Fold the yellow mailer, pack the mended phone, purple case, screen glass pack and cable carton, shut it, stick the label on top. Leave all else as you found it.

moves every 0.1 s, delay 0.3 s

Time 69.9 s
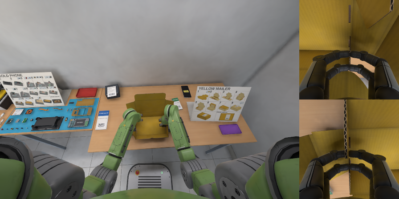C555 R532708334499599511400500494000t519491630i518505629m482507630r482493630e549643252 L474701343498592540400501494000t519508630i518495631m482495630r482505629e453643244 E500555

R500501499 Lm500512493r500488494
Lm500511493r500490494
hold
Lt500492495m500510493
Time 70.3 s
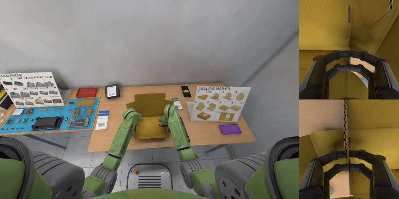C555 R532708334499599511400500494000t519491630i518505629m482507630r482493630e548643252 L474701343498591540400501494000t519509631i518495631m482495630r482505629e452643244 E500555

Lt500496497i500506496m500504497r500497497
Lt500501500i500500501m500497500r500503500
Li500499500m500496501r500504501
Lt500502500i500498500m500495501r500505501
Lt500502499i500498499
Lt500503499i500497499m500497500r500504500
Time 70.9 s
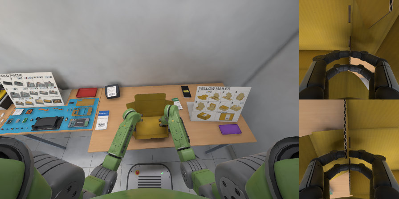C555 R532708334499599511400500494000t519491630i518505629m482507630r482493630e548643252 L474701343498592540400501494000t519510631i518494632m482493630r482507629e452643244 E500555

Lt500508500i500489499m500491500r500509500
R500501499 Lt500513501i500485499m500487500r500513500
Lt500516501i500482500m500483500r500517501
Lt500514501i500484500m500484500r500515501
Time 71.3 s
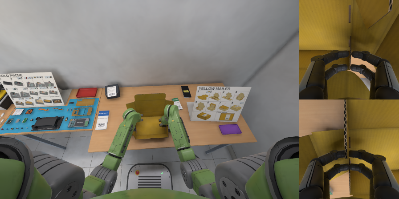C555 R532708334499599511400500494000t519491630i518505629m482507630r482493630e548643252 L474701343498592540400501494006t519513630i518491631m482489630r482512630e452643244 E500555

Lt500508501m500490500
hold
hold
Lt500500499
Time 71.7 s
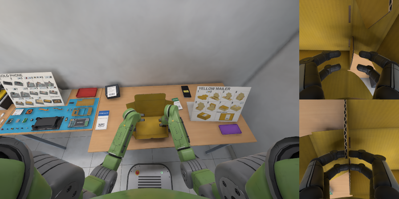C555 R532708334499599511400500494000t519491630i518505629m482507630r482493630e548643252 L474701343498592540400501494043t519530632i518472631m482471631r482529630e452643244 E500555

R500502500 L498491499493501499500
R500504501 L495477499486501497500
R500507502 L491465499484501495500t500500499
R500510504t499505497 L486462496483501494500
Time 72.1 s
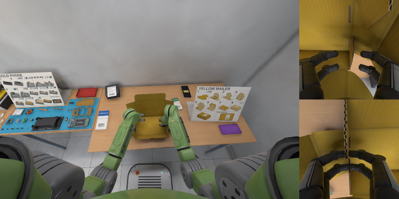C555 R532708334499599511400500494000t519491630i518505629m482507630r482493630e548643252 L474701343498592539400501494048t519532632i518468631m482468630r482532630e452643244 E500555

R500513505 L476469490484501494500
R500516505 L464481483485501494500
R500518505 L457493479487501495500
R500519504 L455498480489501495500
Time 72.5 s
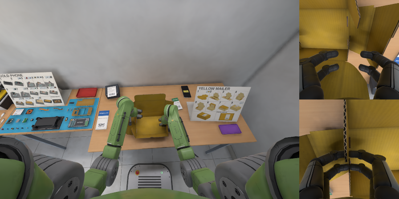C555 R532709336499599511400500494000t518491629i518505629m482508630r482493630e548643254 L470687342506598519400507495048t519532631i518468631m482468630r482532630e454640254 E500555

R501516503 L457502484492500495500
R501511500 L460504490496500496500
Rt501507497r500513494 L463506494498500496500
L465506496499500496500
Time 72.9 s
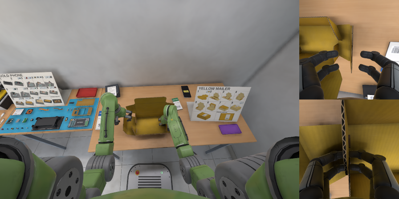C555 R532714338500599511400500494000t518491629i518505629m482507629r482493629e548643256 L453684333514599503401514495048t519532630i518468631m482468630r482532630e451636256 E500555

L473504497
L487502498
L498500500
hold
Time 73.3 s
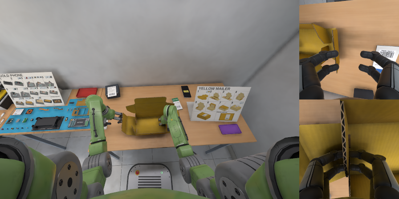C555 R532714338500599511400500494000t519491629i518505629m482508629r482493629e548643257 L438686330521598500402521494048t519532630i518468631m482468630r482532630e448636257 E500555

hold
hold
hold
L501499499
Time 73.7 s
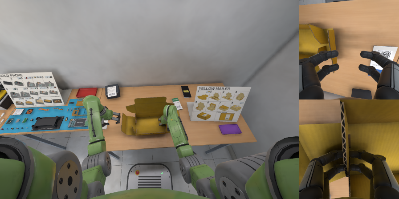C555 R532715338500599511400500494000t519491629i518505629m482508629r482493629e548643257 L436687330521598500402521494048t519532630i518468631m482468630r482532630e447636257 E500555

hold
hold
L504499501500500501500i500501500m500501500
R501507499 L522497504500500508500t500500501r500499500
R501508500 L540495506499499515500t500498500i500504499m500504499r500496499
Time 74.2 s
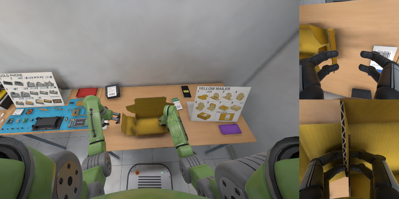C555 R532715338500599511400500494000t519491629i518505629m482508629r482493629e548643257 L436687330520598500402520494048t519532630i518468631m482468630r482532630e447636257 E500555

R501509501 L543499506499499515500i500502500m500502500r500498500
R501510502499499500500 L533506505500499511500t500499500
L517516503500500505500t500495498i500508498m500508498r500492498
L506522502t500497500i500502500m500502500r500498500
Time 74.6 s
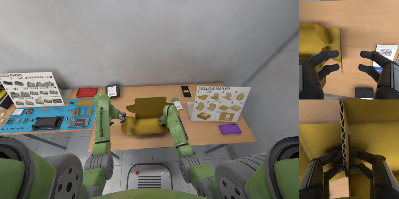C555 R532715339500599511400500494000t519491629i518505629m482508629r482493629e548643257 L446685332507600500400507494045t519531631i518470630m482470630r482530630e450636257 E500555

L500524501t500495499i500506499m500506499r500494499
L499523501500500500500t500500501i500497501m500498501r500502501
L500515500r500502501
L501506500m500497501r500503501
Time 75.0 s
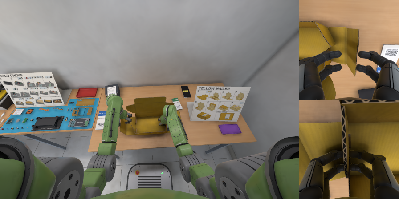C555 R532715339500599511400500493000t519491629i518505629m482507629r482493629e548643258 L452692332500600499400500493036t519527630i518475630m482474629r482526629e452637257 E500555

Lt500501500r500502501
Lt500496500i500503500m500503500r500498500
Lt500494500i500505500m500505500r500495500
L501500500
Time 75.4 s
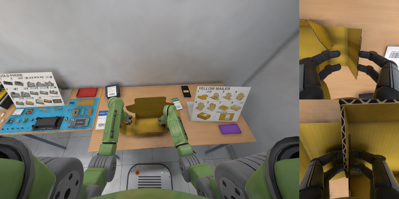C555 R532715339500599511400500493000t519491629i518505629m482507629r482493629e548643258 L452697332500600499400500493039t519527631i518473630m482473630r482528630e452639256 E500555

Li500505500m500505500r500495500
Lt500499500i500505500m500505500r500495500
L501501501t500499500i500505500m500505500r500495500
Lt500498500i500505500m500505500r500495500
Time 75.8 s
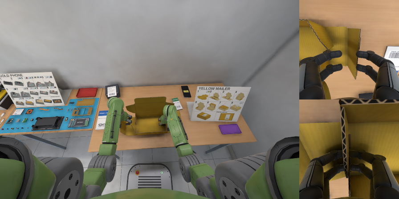C555 R532715339500599511400500493000t519491629i518505629m482507629r482493629e548643258 L452697332500600499400500493029t519522631i518477630m482477630r482525630e452639256 E500555

Lt500497500i500505500m500505500r500495500
Lt500497500i500505500m500505500r500495500
Lt500496500i500505500m500505500r500495500
Lt500496500i500505500m500505500r500495500
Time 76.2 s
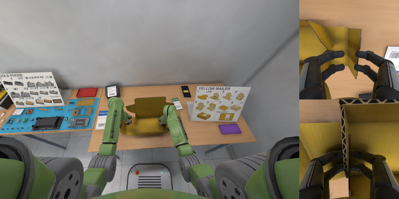C555 R532715339500599511400500493000t519491629i518505629m482507629r482493629e548643258 L452697332500600499400500493022t519520631i518483630m482483630r482519630e452639256 E500555

Lt500496500i500505500m500505500r500495500
Lt500496500i500505500m500505500r500495500
Lt500496500i500505500m500505500r500495500
Lt500496500i500505500m500505500r500495500
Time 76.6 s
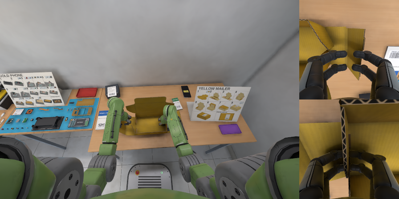C555 R532715339500599511400500493000t519491629i518505629m482507629r482493629e548643258 L452697332500600499400500493011t519516631i518488630m482489630r482514630e452639256 E500555

Lt500496500i500504500r500495500
Lt500495500r500495500
Lt500495500
Lt500495500
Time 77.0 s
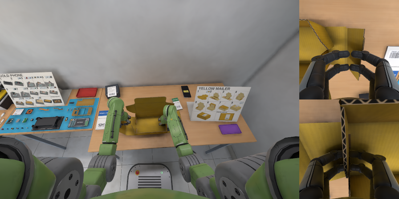C555 R532715339500599511400500493000t519491629i518505629m482507629r482493629e548643258 L452697332500600499400500493001t519511631i518494631m482494631r482508631e452639256 E500555

Lt500497498i500506497m500506497r500494497
Lt500494495i500511493m500511493r500489493
L501500500t500492494i500515491m500515491r500486491
L502500500t500492494i500513491m500514491
L502500501t500496497i500507496m500508495r500492495
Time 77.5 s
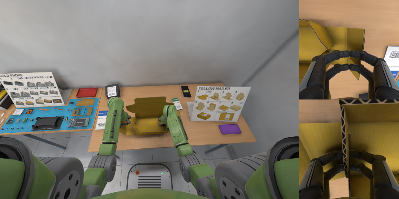C555 R532715339500599511400500493000t519491629i518505629m482507629r482493629e548643258 L452697333500600499400500493000t519507631i518495631m482494631r482506631e452639256 E500555

Lt500499499i500502499m500504498r500496498
L501500501t500500499m500503498
Lr500497498
L502500500i500502498
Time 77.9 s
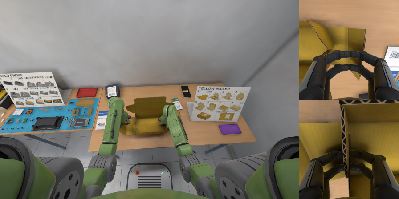C555 R532715339500599511400500493000t519491629i518505629m482507629r482493629e548643258 L453697333500600499400500493000t519507631i518496630m482495631r482506631e452639256 E500555

hold
Lm500503498
L503500501
L512496502r500497498
L522492502e504500503
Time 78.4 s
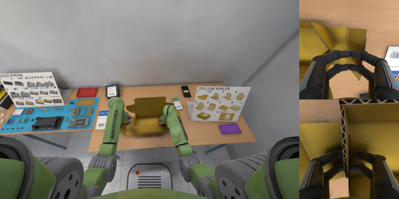C555 R532715339500599511400500493000t519491629i518505629m482507629r482493629e548643258 L453697332500600499400500493000t519508631i518495630m482494631r482507631e452639256 E500555

L529486502e505498505
L530482503e505497506
L520486503m500502498
Lr500498498
